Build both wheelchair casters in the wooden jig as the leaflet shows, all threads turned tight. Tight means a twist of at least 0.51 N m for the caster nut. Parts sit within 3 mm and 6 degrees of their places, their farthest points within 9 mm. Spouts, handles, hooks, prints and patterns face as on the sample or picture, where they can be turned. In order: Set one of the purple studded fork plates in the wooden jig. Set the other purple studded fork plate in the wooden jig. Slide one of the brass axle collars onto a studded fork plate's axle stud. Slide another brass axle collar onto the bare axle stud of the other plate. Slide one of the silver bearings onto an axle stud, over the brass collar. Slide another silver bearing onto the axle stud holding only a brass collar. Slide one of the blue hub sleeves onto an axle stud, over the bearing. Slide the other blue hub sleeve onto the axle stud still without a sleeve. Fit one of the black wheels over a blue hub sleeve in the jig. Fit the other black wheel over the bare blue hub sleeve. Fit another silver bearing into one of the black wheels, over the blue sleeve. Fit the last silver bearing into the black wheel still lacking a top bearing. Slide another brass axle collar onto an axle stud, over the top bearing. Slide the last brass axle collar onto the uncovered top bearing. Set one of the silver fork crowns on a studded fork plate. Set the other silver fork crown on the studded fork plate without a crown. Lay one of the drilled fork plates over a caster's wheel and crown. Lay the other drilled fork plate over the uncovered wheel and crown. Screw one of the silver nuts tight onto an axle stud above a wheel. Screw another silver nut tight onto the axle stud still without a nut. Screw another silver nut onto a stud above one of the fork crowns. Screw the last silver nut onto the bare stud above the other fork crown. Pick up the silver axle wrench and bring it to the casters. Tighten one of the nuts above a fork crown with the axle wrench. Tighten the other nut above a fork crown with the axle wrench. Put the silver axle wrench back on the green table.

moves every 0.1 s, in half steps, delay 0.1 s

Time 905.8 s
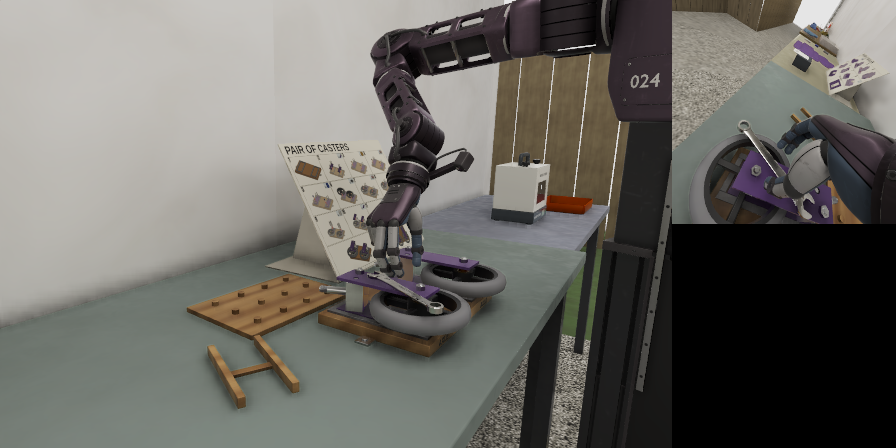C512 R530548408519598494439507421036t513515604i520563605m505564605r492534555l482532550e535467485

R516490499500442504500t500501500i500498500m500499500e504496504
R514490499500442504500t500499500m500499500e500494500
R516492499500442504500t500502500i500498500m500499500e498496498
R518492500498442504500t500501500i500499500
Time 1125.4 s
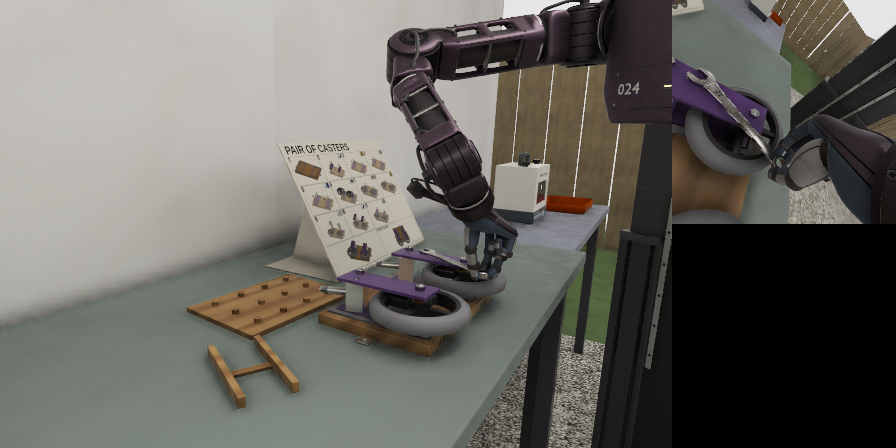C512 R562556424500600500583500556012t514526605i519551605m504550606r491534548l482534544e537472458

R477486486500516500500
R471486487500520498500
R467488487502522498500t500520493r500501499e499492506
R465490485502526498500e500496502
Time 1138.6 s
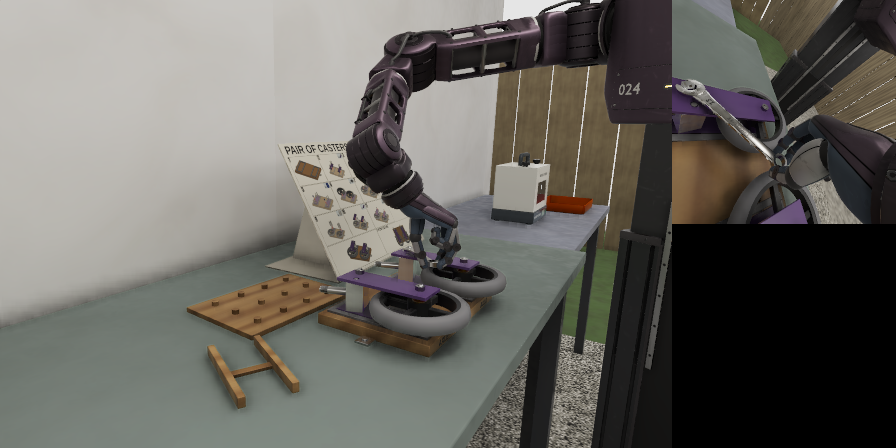C512 R541552423503600501599497514011t513528605i521553606m503550605r492536547l482535543e537472467

R474500500500520502500
R472500501500520502500e500498504
R472500503500520500500
R478500502500516500500
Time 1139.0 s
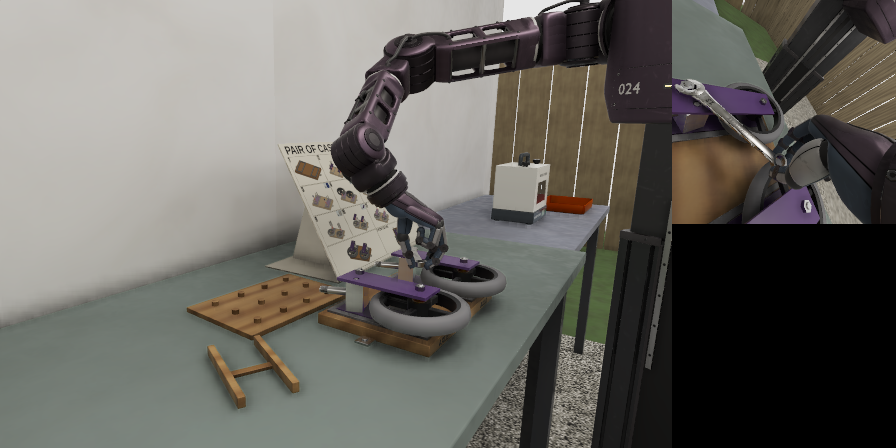C512 R536552423503600500600497500011t513528605i521553606m503550605r492536547l482535543e537472468

hold
hold
hold
R492498503500506502500
R482498504500512502500t499517494i498489496
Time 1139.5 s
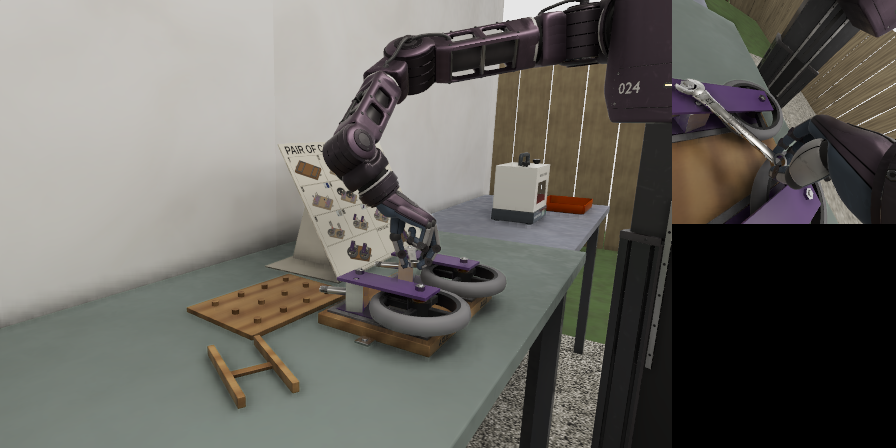C512 R535552424504600500600496496011t513528605i521553606m503550605r492536547l482535543e537473468

R476500506500518502500
R472500506500522500500
R471500509500522500500
R475500508500518500500
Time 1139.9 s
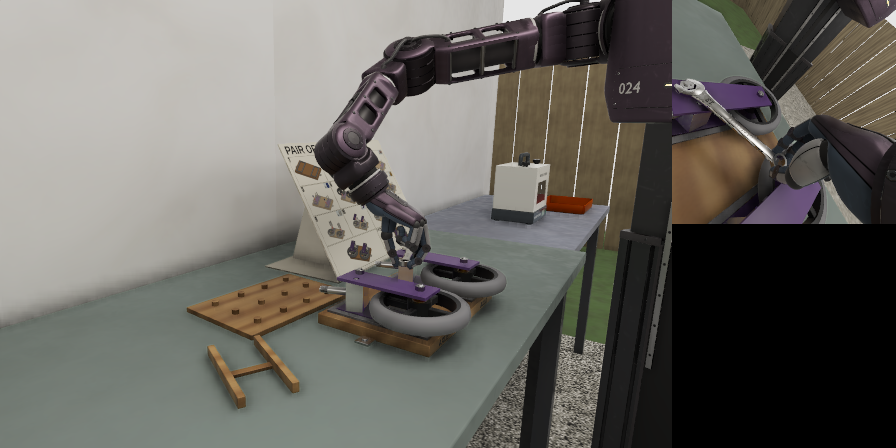C512 R530552424503600499599497484011t513528605i521552605m503550605r492536547l482535543e537473470

R484500505502510502500
R494498503502504502500
hold
hold
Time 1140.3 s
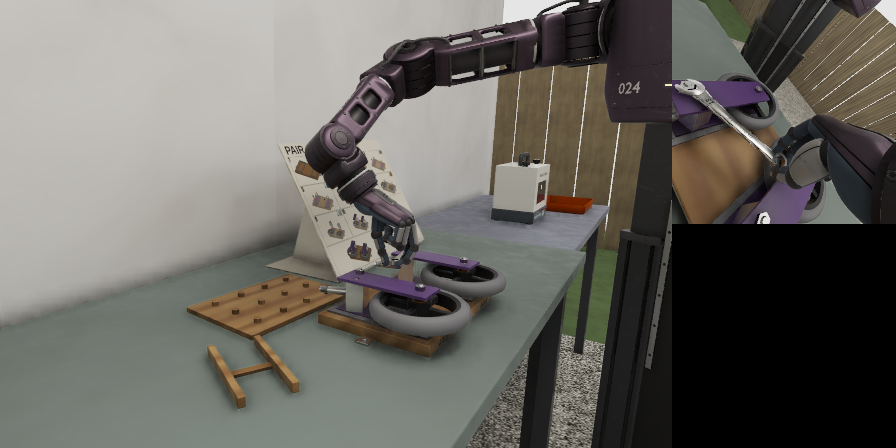C512 R527552425503600500597497475010t513528605i521553605m503550605r492536547l482535543e537474471

hold
R486500505500508500500
R477500510500518502500
R471500515500524502500
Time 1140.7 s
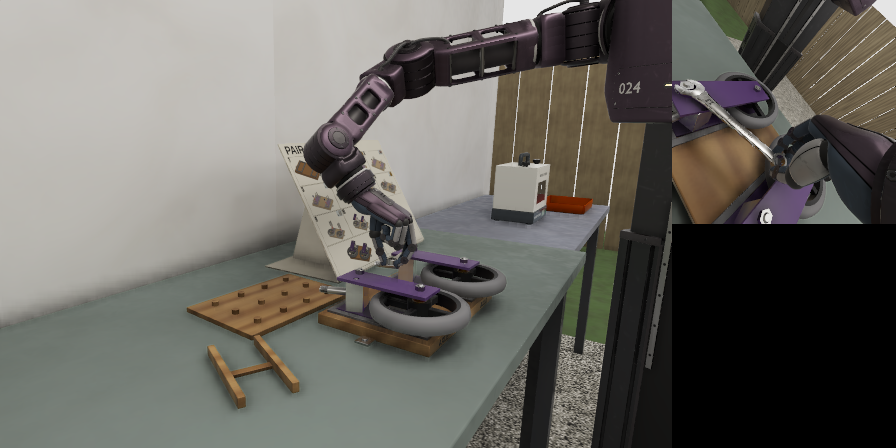C512 R526552426503600499596497471010t513528605i521553605m503550605r492536547l482535543e538474471

R471500515500524500500e501498510
R479500510500514500500t499516494i497488496m501488494
hold
R498498502
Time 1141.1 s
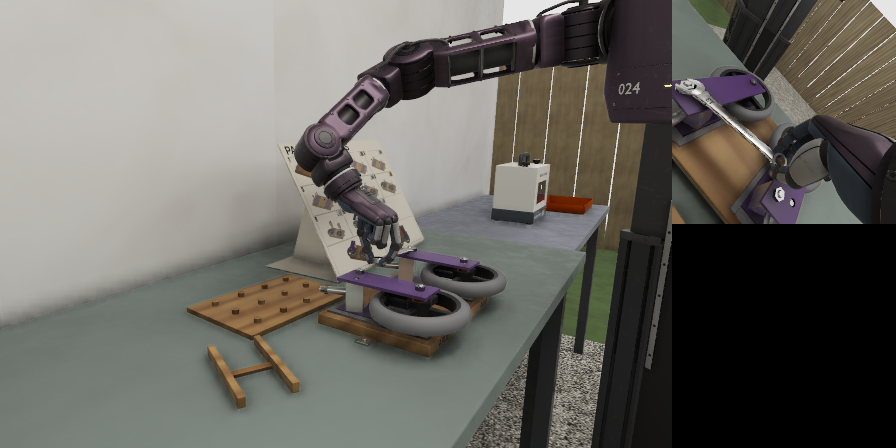C512 R521552428503600499591496459010t513528605i521553605m504550605r492536547l482535543e538474473

hold
hold
R492500505500506502500
R487500509500512502500
R481498514500516500500
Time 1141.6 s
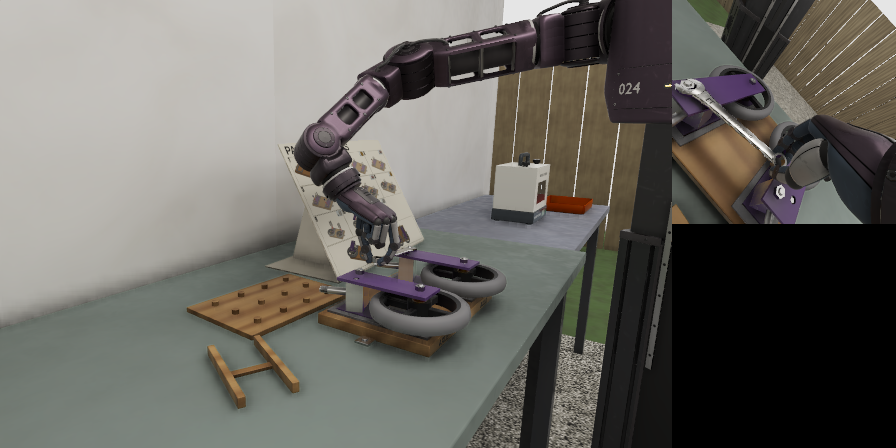C512 R520552429503600498589497455011t513528605i521553605m504550605r492536547l482535543e538474474

R479498514502518500500
R487500511
R495500507500504502500
hold
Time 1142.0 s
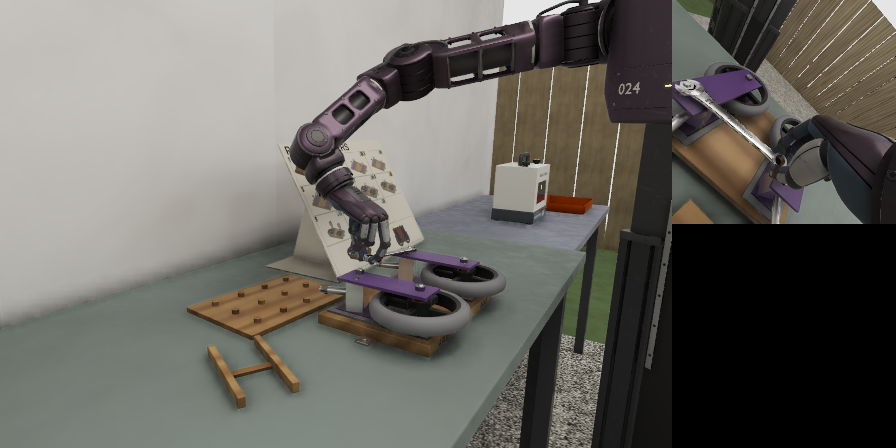C512 R517552430503600499586497448010t513528605i521553606m504550605r492536547l482535543e538475476

Ri497487495
hold
R496500504500502500500
R493500507500506500500
R489500511502510502500
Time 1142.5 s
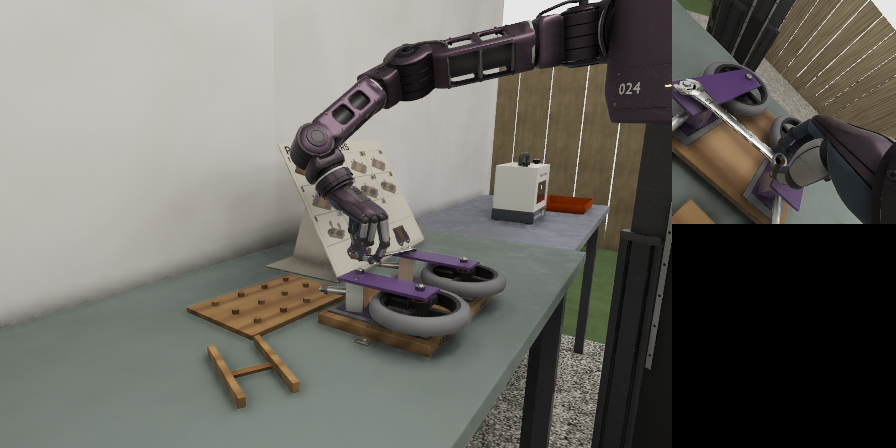C512 R517552431503600498585496447010t513528605i521553605m504550605r492536547l482535543e538475476

R487500513502512502500
R489500511500510500500
R493500507500506500500
hold
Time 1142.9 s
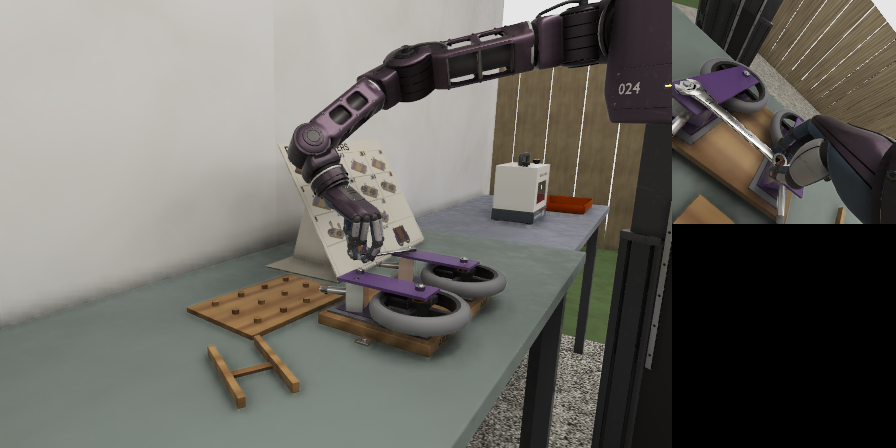C512 R515552432503600498581496441011t513528605i521553605m504550605r492536547l482535543e539476478

hold
hold
R495498507500504502500
R489498511500510502500
R489500511
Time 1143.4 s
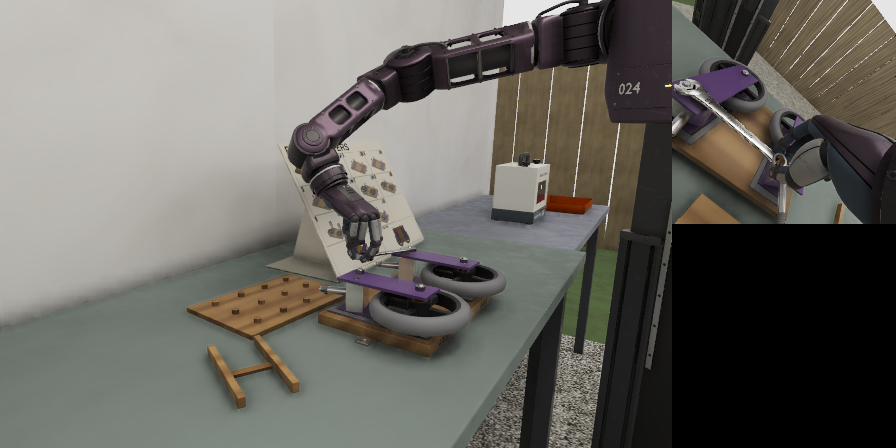C512 R514552433502600498579497439010t513528605i521553605m504550605r492536547l482535543e539475478

hold
R496500504
Rt498514495
hold
R495500507502504500500
R491500511502508500500
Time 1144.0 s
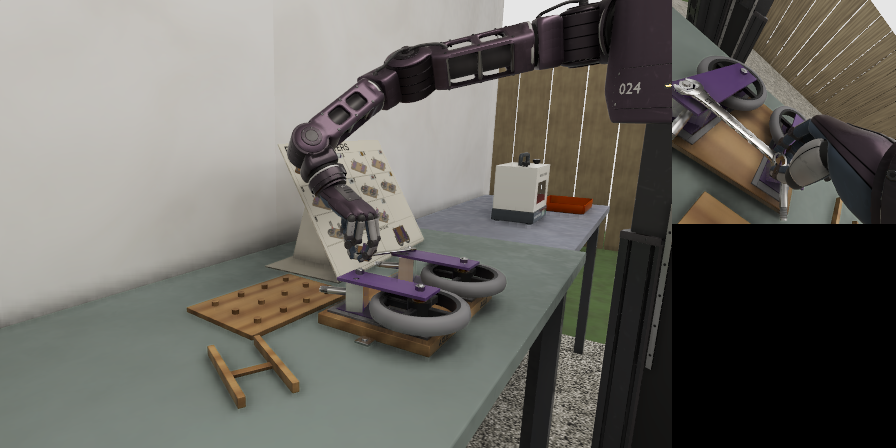C512 R514552433502600498578497437010t513529604i521553605m504550605r492536547l482535543e539476479

R489500513500508502500
hold
hold
hold
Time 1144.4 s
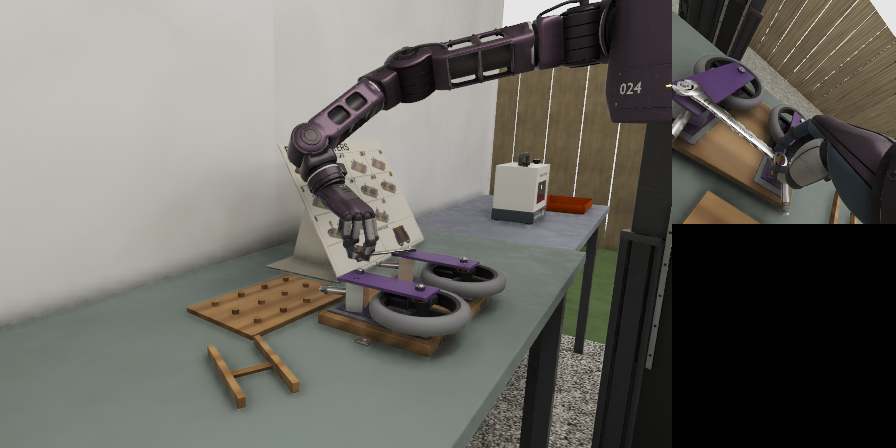C512 R513552434502600497575496434010t512529604i521554606m504551605r492536547l482535543e539476480

R489500511502506500500
R485500515502510502500
R487500515
Rt499512496m501486494
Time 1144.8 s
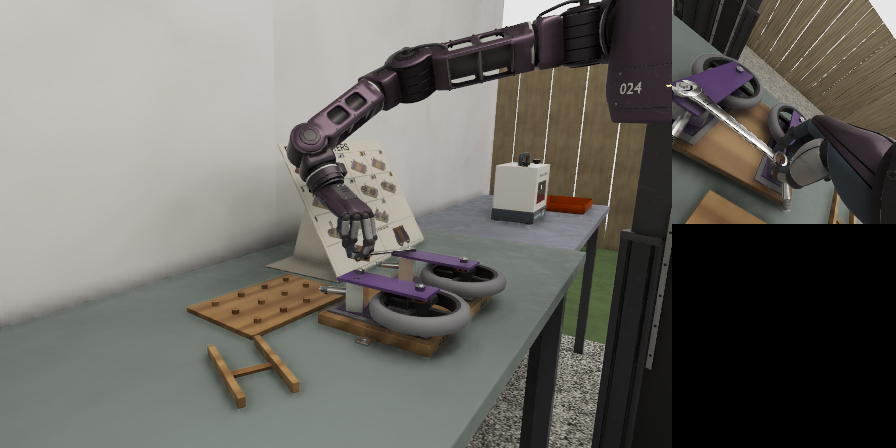C512 R512552435503600498573496431010t512530604i521555606m504552605r492536547l482535543e539476481

Rt500511496
Rm500486494
Ri496484495
R493502515502504500500
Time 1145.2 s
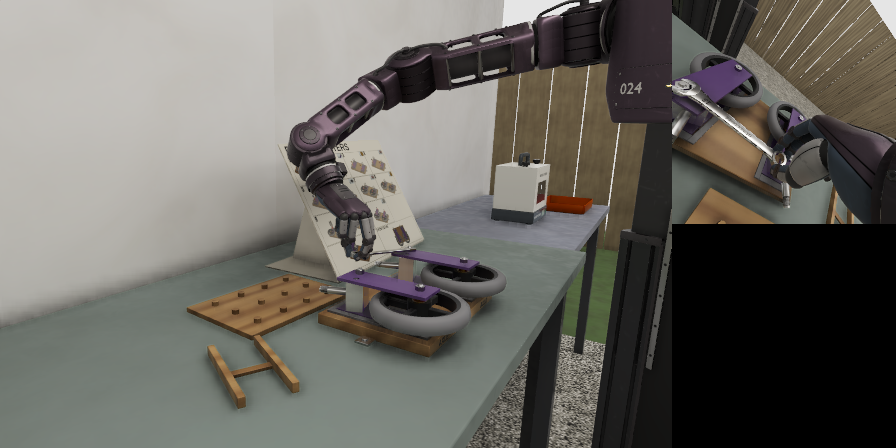C512 R512552435502600498572497431011t513530604i522556606m506553606r492536547l482535543e539476481

R487500517502508500500
R485502517502508502500
R489502515500506502500
Rt501509497
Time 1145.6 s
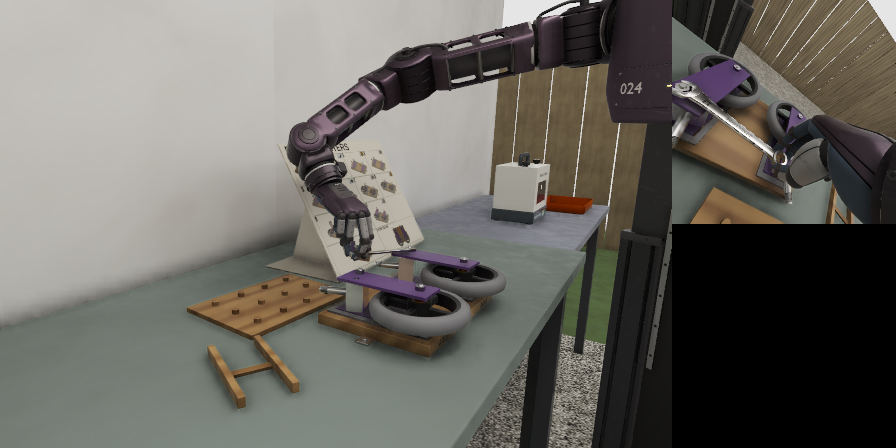C512 R511552436503600498569497428010t512532604i521556606m504554606r492536547l482535543e539476482

hold
R491502513502500502500
hold
R487502517502506502500
R486502521502510502500
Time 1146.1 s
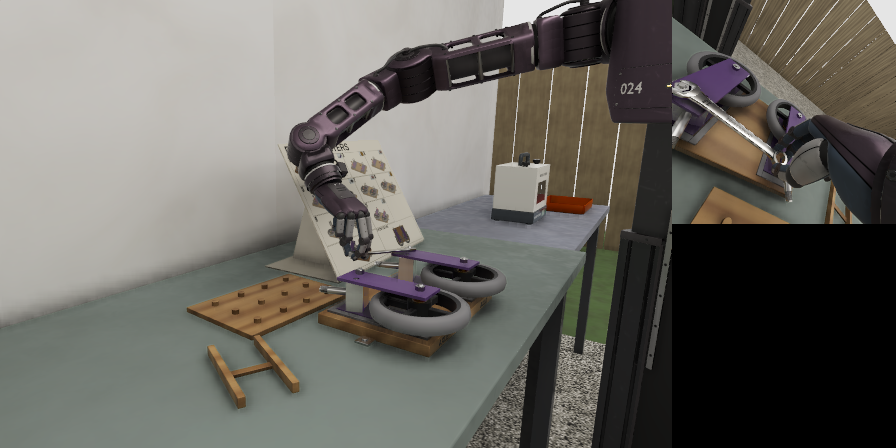C512 R511552436503600497569496427010t512532604i521557606m504554606r492536547l482535543e540476482

R486502519t502514494i497486496m500486495
hold
hold
Rm501484493
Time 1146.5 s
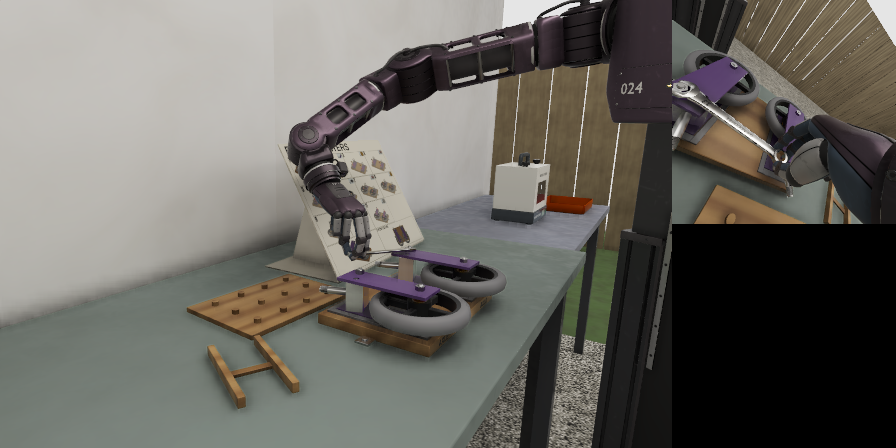C512 R510552437502600497566496425009t513536602i523560607m504556607r492536547l482535543e540476483

Rt501509496i496482495
R501502506502494502500e495492492
R511502493502480502500
R520502482502470502500
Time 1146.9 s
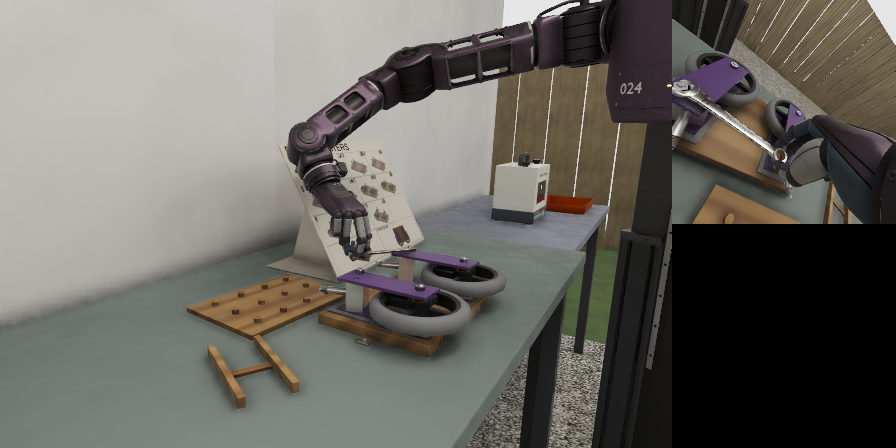C512 R511552436502600497570497429009t513535603i523559607m505555607r492536547l482535543e539475482

R526502478502470500500t501511495
R524500482502478502500t501513495m500487495
R521498488502488504500t501515494i496487496m500490496
R513498491
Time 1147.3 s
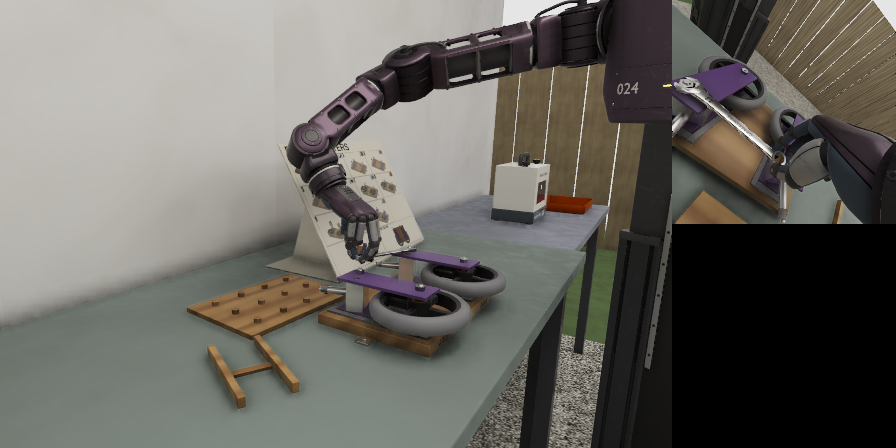C512 R514552432502600498580498440010t514531604i522556606m505551606r492536547l482535543e539475478

R507500493498498496500
R503500492495498492500t500514495i497490497m500493497
R499498490500500498500t499511497i498491498m500494498
R499498490t499512496
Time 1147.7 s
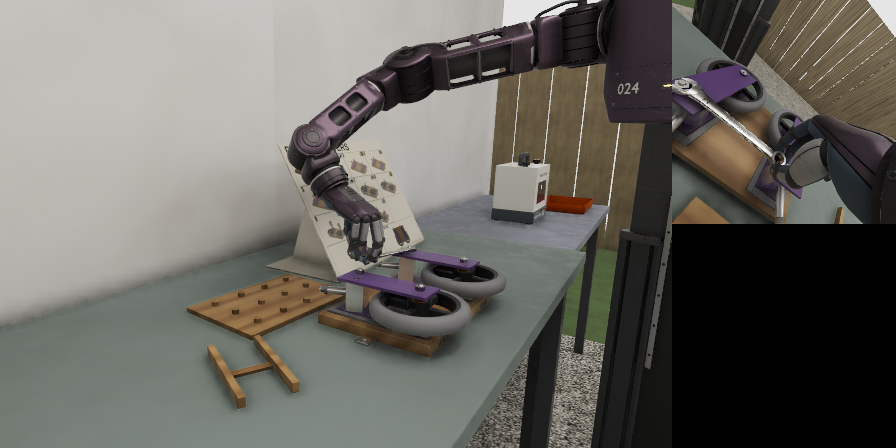C512 R515552431504600497580495441010t514531604i521556606m505551606r492536547l482535543e539476477

Rt500513495
R502498498
hold
hold
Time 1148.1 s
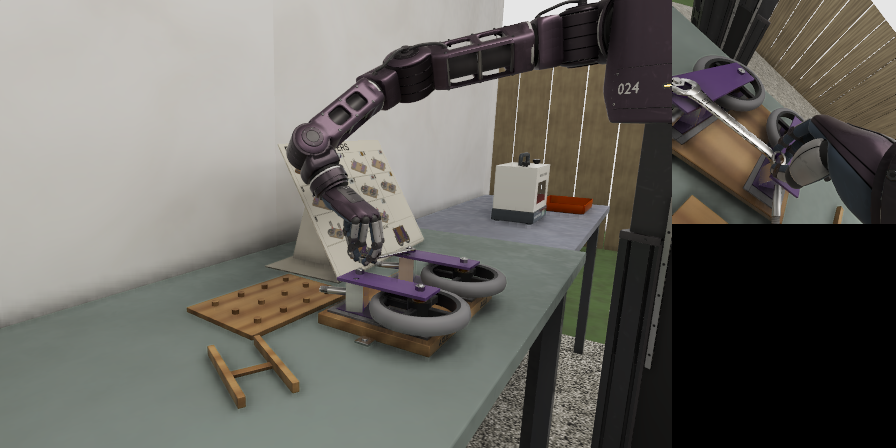C512 R515552430503600498580497441010t513531604i522557607m504552607r492536547l482535543e538476476

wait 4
R502498500500502502500
R502498498500504502500
R501496494500506500500
R501496490500506500500
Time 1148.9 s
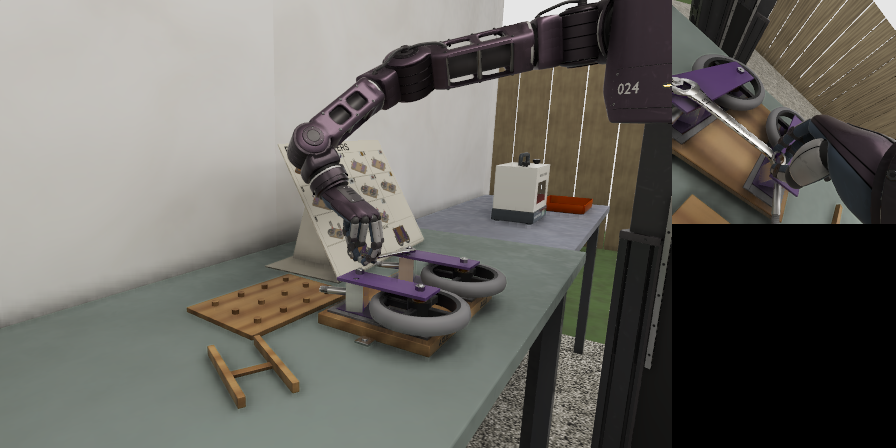C512 R514552430502600498579497439010t513531604i522557607m504552607r492536547l482535543e538475477

R499496488500508500500
R497496486500508500500t499513495
R497498488500506500500
R499498490500504500500
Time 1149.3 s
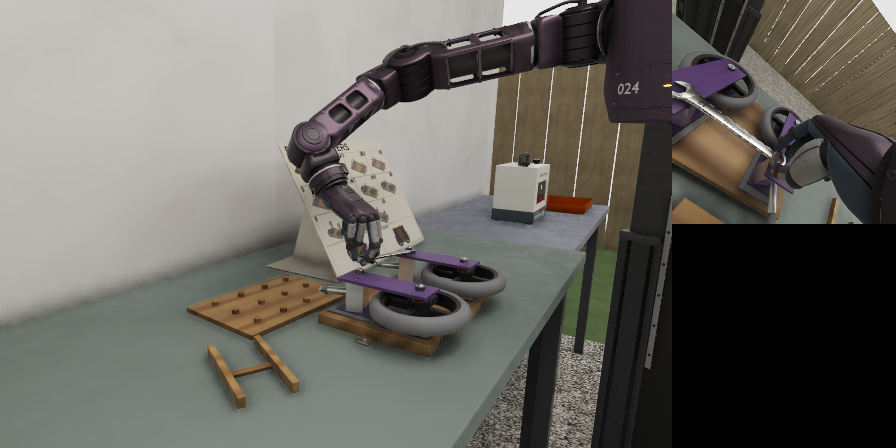C512 R514551428502600498576497435010t512531604i522557607m504552607r492536547l482535543e538476476

R501498494
hold
hold
hold
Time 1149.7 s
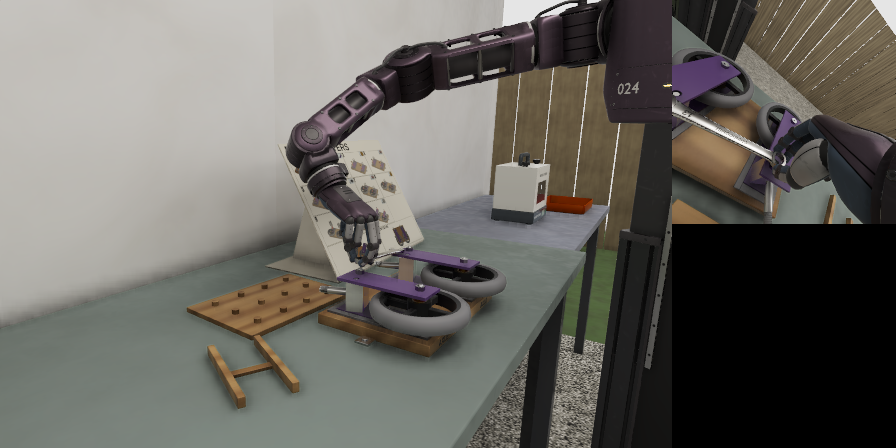C512 R513551427502600498575497434010t510531603i521556606m504553607r492536547l482535543e538476475

R504500498507504505500t503513495i498492498
R504500496511508511500
R506498495511514513500
R507498493509518511500
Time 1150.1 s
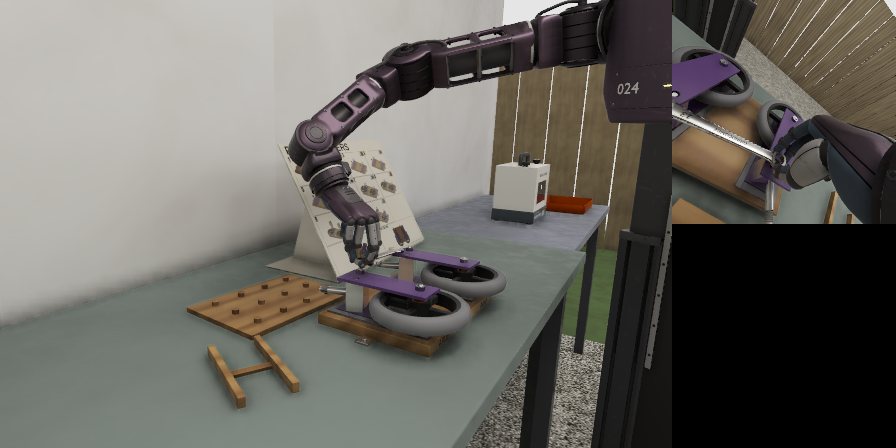C512 R513552426499600502573502432010t511531603i521556606m505553607r492536547l482535543e538474476

R515498489502518504500
R525500486498516498500
R535500483493508495500
R541500482493500495500
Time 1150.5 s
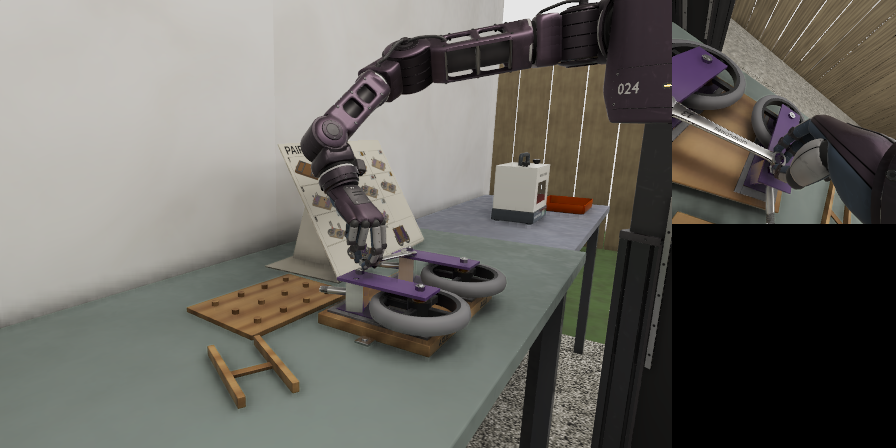C512 R516552425496600505564507424010t511531603i521556606m505553607r492536547l482535543e538472480

R541500484493496495500
R535500489496494496500t504513495
R521500492
R510500497
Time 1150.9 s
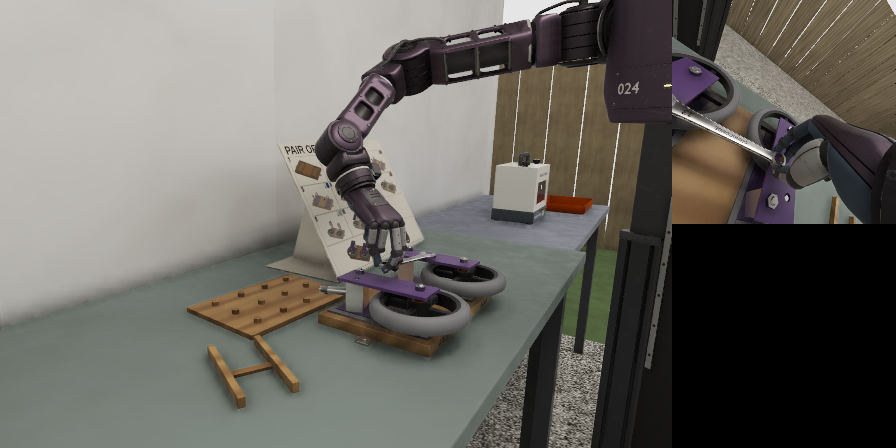C512 R523552422499600501566501425010t511531603i521556607m505553607r492536547l482535543e539472482

hold
hold
hold
R508500503
R515502509498500500500
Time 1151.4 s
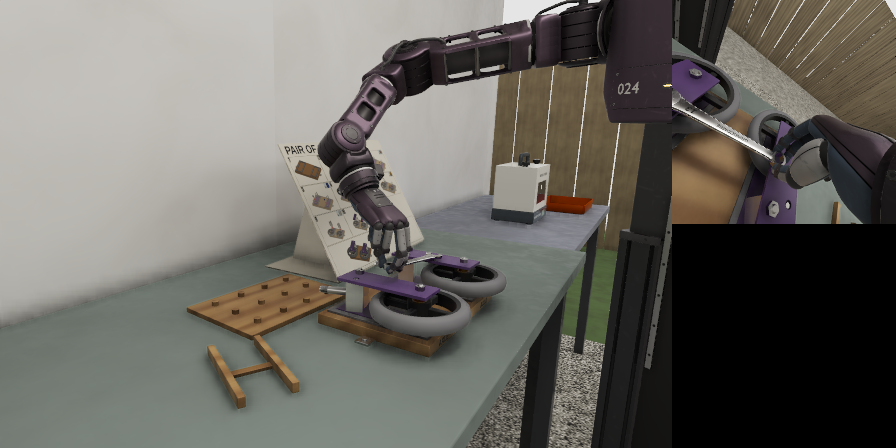C512 R524552421500600501566501425010t512531603i521556607m505552607r492536547l482535543e539472482

R522504520498498498500
R529506528
R533510531500496500500
R533510531500494500500
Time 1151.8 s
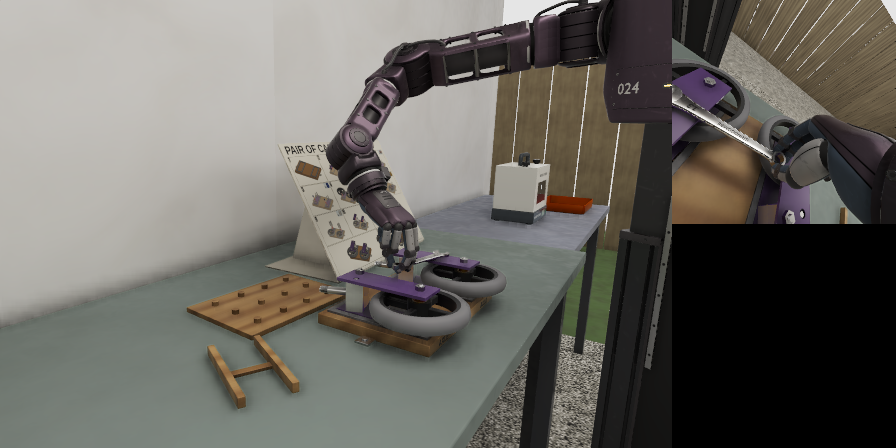C512 R529553426500600500567500426010t512531603i521556607m505552607r492536547l482535543e540473486

R529510528
R524508522500496500500
R520506518
R515504513
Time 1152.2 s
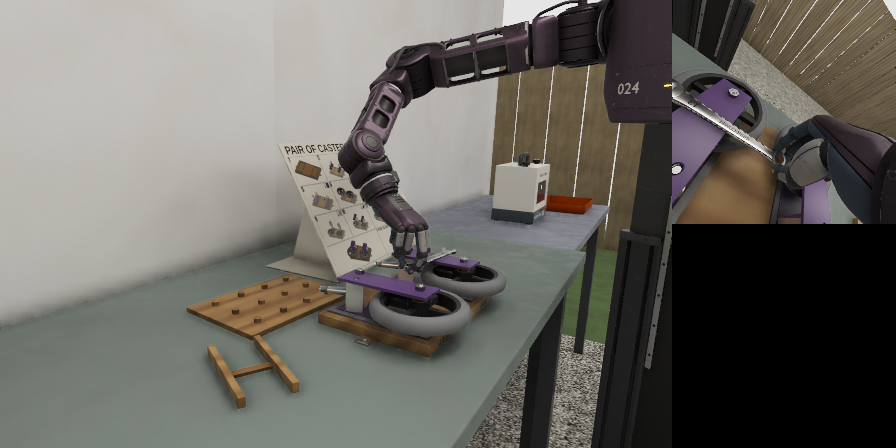C512 R534555431500600499569499428010t512532603i521556607m505552607r492536547l482535543e542473492

hold
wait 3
R502500500
hold
hold
